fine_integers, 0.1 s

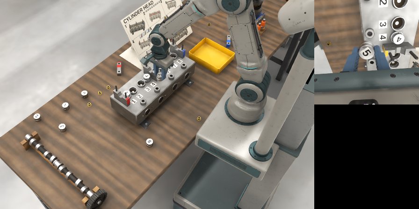R 442 65 228, -1 0 -100, 99 -13 -1, 30. Base. Camera -96 897 1312, 34 -50 -80, -83 -55 0
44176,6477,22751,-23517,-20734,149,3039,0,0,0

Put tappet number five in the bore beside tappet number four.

47834,2795,24743,-23542,-20751,158,1956,-2,0,-4
